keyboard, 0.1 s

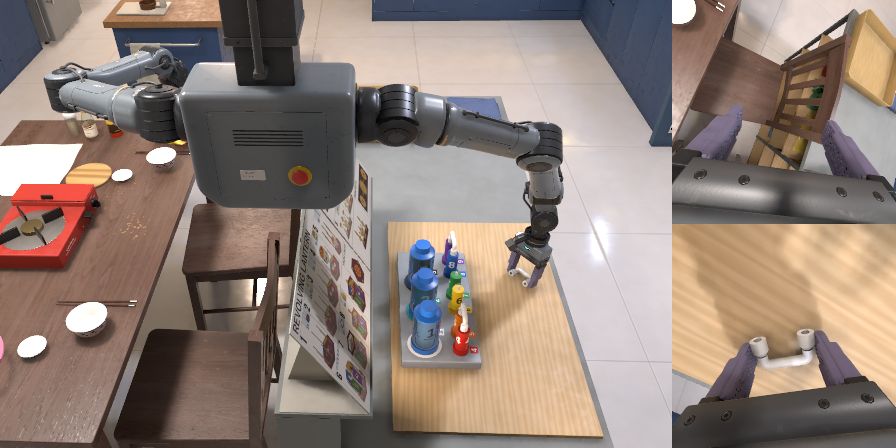R 507 1275 1246, -13 99 -9, -58 0 81, 69. L -432 976 1706, 24 83 51, 92 -36 14, 94. Base. Camera 1304, -2 65 76, 100 2 0

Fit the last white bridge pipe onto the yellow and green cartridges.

R> a3 r13 s1 q2 j1 x4
